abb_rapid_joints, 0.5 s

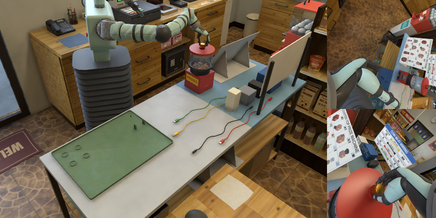R joints 83 52 -68 85 90 -108 118, 601 -232 319, 1 -1 -100, 83 -56 1, 20, tips 10 23 104, 22 53 105, 4 57 105. L joints -38 71 50 138 132 -67 136, 299 301 374, 36 -93 -8, -39 -23 89, 81, tips 13 10 103, 18 -89 104, 3 -90 105. Torso joints 344. Base. Camera -16 -1743 1063, 19 77 -62, 97 -23 1
T_ROB_R: MoveAbsJ [83.3,52.4,-67.5,84.7,89.8,-108.2,117.5], vmax, fine, tool0;
T_ROB_R: g_MoveTo 19.7;
T_ROB_R: Set_thumb [10.4,22.8,103.9];
T_ROB_R: Set_index [22.0,53.1,105.2];
T_ROB_R: Set_middle [4.1,57.2,105.4];
T_ROB_L: MoveAbsJ [-38.0,71.0,49.7,137.6,132.3,-67.5,135.9], vmax, fine, tool0;
T_ROB_L: g_MoveTo 80.6;
T_ROB_L: Set_thumb [12.7,10.3,103.3];
T_ROB_L: Set_index [17.8,-89.0,104.3];
T_ROB_L: Set_middle [3.4,-89.5,105.3];
Set_torso [343.6];
Set_base [0.0,0.0,0.0];

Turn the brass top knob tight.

T_ROB_R: MoveAbsJ [79.2,56.2,-62.6,87.9,86.5,-97.3,97.1], vmax, fine, tool0;
T_ROB_R: g_MoveTo 28.6;
T_ROB_R: Set_thumb [9.9,17.7,104.1];
T_ROB_R: Set_index [22.4,58.3,105.4];
T_ROB_R: Set_middle [3.2,61.9,105.6];
T_ROB_L: MoveAbsJ [-38.1,70.9,49.8,137.7,132.3,-67.5,136.0], vmax, fine, tool0;
T_ROB_L: Set_middle [3.4,-89.4,105.3];
